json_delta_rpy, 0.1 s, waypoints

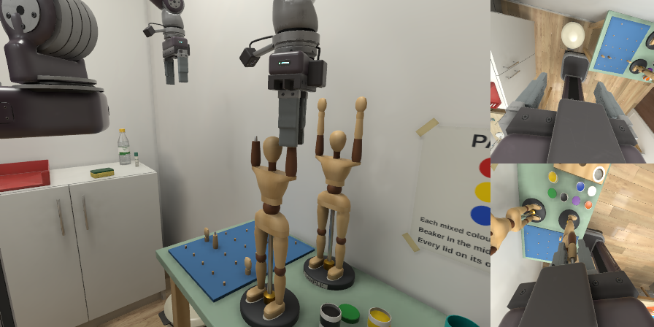R 342 -468 351, 0 0 -100, -91 -42 0, 24. L 401 103 490, 0 0 -100, 0 -100 0, 94. Base. Camera 24 -757 400, 60 77 -21, 79 -61 0

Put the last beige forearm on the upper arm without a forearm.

{"right": {"position": {"x": -0.3, "y": 2.5, "z": 27.6}, "rotation": {"roll": -0.1, "pitch": -0.1, "yaw": 0.5}, "grip": 0.29}, "left": {"position": {"x": -0.2, "y": -0.2, "z": 0.1}, "rotation": {"roll": -0.1, "pitch": -0.1, "yaw": 0.0}}, "base": {"forward": 0.7, "left": 0.8, "turn_left": 0.0}}
